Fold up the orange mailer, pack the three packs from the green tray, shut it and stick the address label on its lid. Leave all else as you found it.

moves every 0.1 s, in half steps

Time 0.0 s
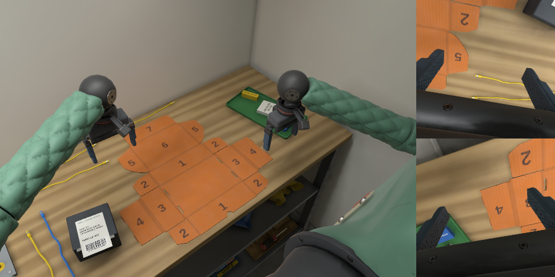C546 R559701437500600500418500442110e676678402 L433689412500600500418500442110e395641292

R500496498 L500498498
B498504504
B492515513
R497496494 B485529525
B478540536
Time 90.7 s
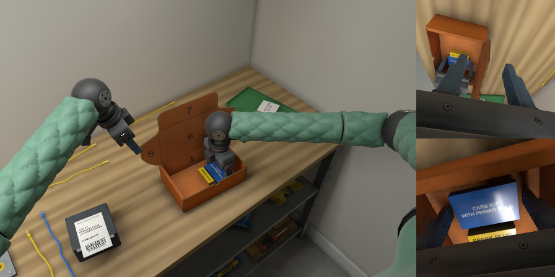C546 R509732429500600500554500416096e633658405 L449680411528594519445500583050e400637279

hold
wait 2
R500450498
R502406498
R508386503
R519398506500498500497
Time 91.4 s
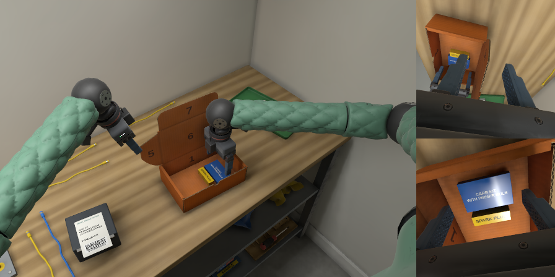C546 R510717429500600500554500416096e635653408 L449680411528594519445500583050e400637279

R540420521500492500500
R562442536500484500500
R583466547498482500500
R592478554500480500500
R600484557500480500500
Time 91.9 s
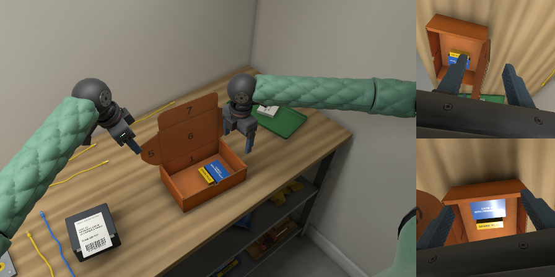C546 R527704440500600500564500424093e650635410 L449680411528594519445500583050e400637279

R596486556500480500500
R593488562500480500500
R584490567500480500500
R569492579500482500500
R551492593500484500500
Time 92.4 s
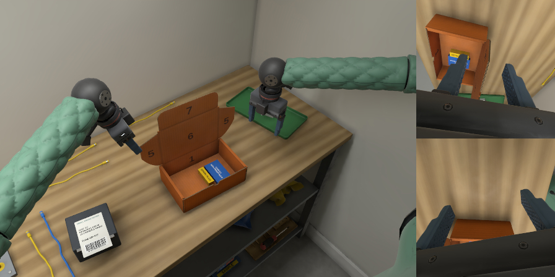C546 R549702457499600499577500436093e663618408 L449680411528594519445500583050e400638279

R536494601500488500500
R527494606502488500500
R525496610502488498500
R523498606502488498500
R523504608502490500500
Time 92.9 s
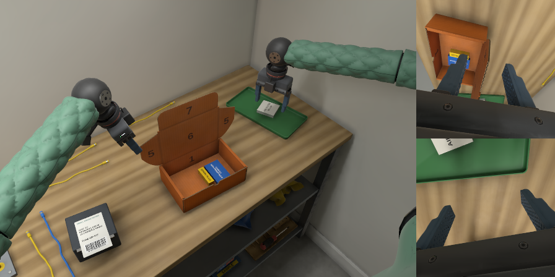C546 R557702486500600499584500445093e658622411 L449680411528594519445500583050e400638279

R521512603502490500500
R521524603502492500500
R520538599502494498500
R520548595502496498500
R517548587502496498500
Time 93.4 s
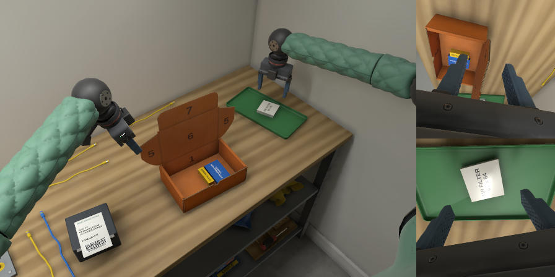C546 R562709510499600499587500451093e642633415 L449680411528594519445500583050e400638278

R512528552
R504508517
hold
hold
hold
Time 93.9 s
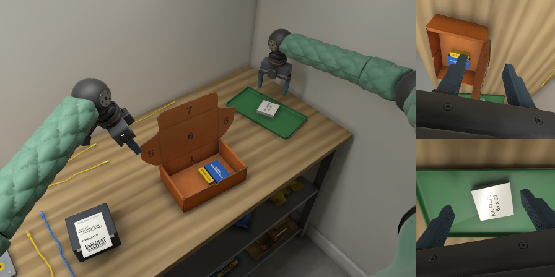C546 R564714520500600500588500452093e637635416 L449680411528594519445500583050e399637278

hold
R498498500
hold
hold
hold
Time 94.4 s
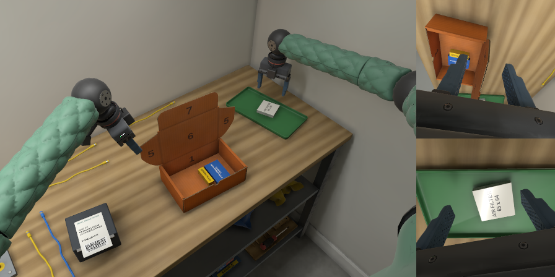C546 R564715520500600500588500452093e636636417 L449680412528594519445500583050e400638278

R497516475
R493540457e493520491
R492554451e491524491
R495552461
R495544475
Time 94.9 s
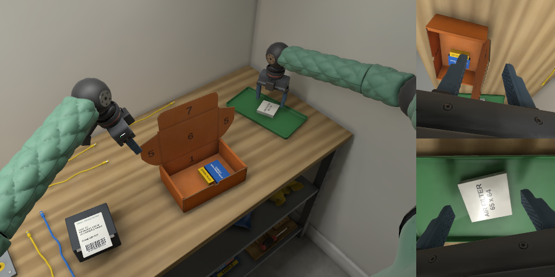C546 R563725512500600500588500452093e639638414 L449680411528594519445500583050e400637278

R497534490
R500520498
R500514496
hold
hold
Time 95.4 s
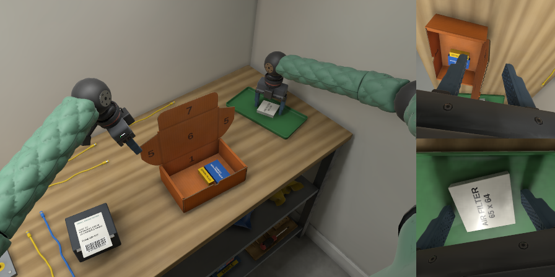C546 R562732511500600500588500452093e637641413 L449680411528594519445500583050e400637278

R502496498502498500496
hold
R500496498500500500500
R500494498500500500496
R500494496500500500500
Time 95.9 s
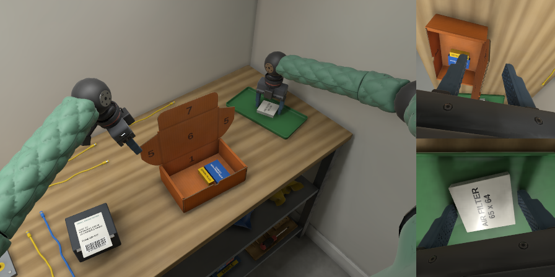C546 R562732511500600500588500453085e637641413 L449680411528594519445500583050e400637278

R500496496500500500496
hold
R500496498500500500496
hold
R502494496500500500496
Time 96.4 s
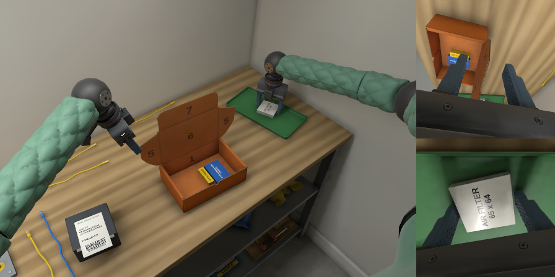C546 R562732511500600500588500453077e637641413 L449680411528594519445500583050e400637278

hold
R500494498502500500496
R500496498
R500496496500502500496
hold
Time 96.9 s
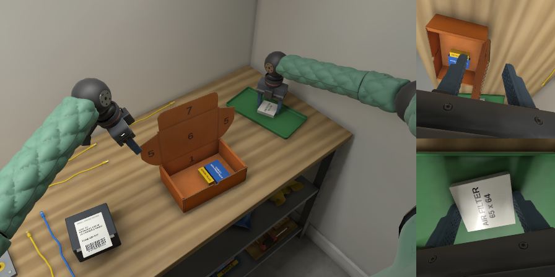C546 R562732511500600500588500452071e638641413 L449680411528594519445500583050e400637278

R500496498500500500496
hold
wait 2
R500490496
R500480496
R502448498
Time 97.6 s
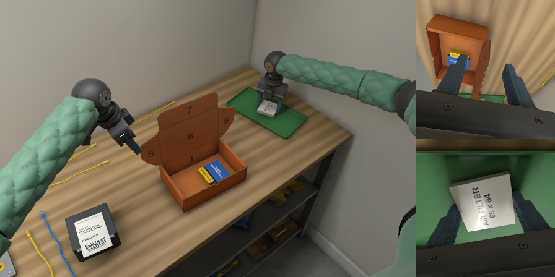C546 R562730511500600500588500453071e638640413 L449680411528594519445500583050e400637278

R502424498
R502438498
R499472496
hold
hold
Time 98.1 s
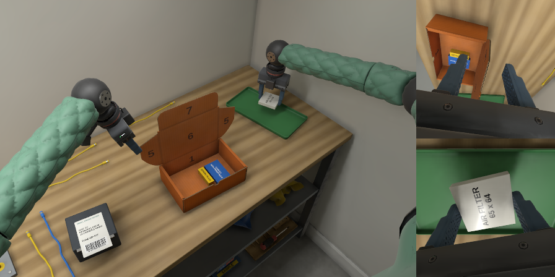C546 R562720511500600500588500453071e641636414 L449680411528594519445500583050e400637278

hold
hold
R503492494
R505492495
hold
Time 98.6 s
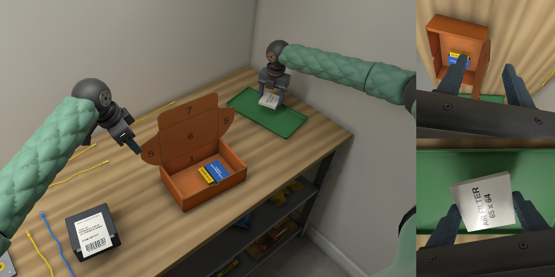C546 R563720511500600500588500452071e641636414 L449680411528594519445500583050e400637278

hold
hold
R491482457500506500500
R484470415500512500500
R481462391502514500500
